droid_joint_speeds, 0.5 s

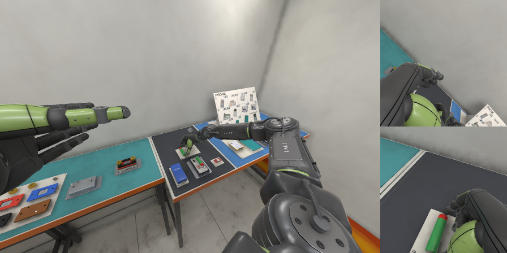R joints 93 73 -116 87 -80 23 -150, 544 -408 22, 11 44 -89, 97 -25 0, 47, tips 15 5 125, 15 90 126, 6 44 74, -10 40 66, -22 39 59. L joints 108 22 -52 138 -120 91 -9, 307 -75 460, 22 -97 -14, -95 -24 22, 96, tips 15 12 123, 21 -106 124, 4 -106 125, -13 -107 122, -28 -104 102. Torso joints 368. Camera 89 -62 539, 64 -56 -52, -66 -75 0

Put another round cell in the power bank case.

[0.00, 0.00, 0.00, 0.00, 0.00, 0.00, 0.00, 0.74, 0.002, 0.026, 0.000, 0.002, -0.025, 0.000, 0.000, 0.000, -0.006, 0.000, 0.000, -0.006, 0.002, 0.000, -0.006, 0.00, 0.00, 0.00, 0.00, 0.00, 0.00, 0.00, 0.00, 0.000, 0.000, 0.000, 0.000, 0.000, 0.000, 0.000, 0.000, 0.000, 0.000, 0.000, 0.000, 0.000, 0.000, 0.000, 0.000]
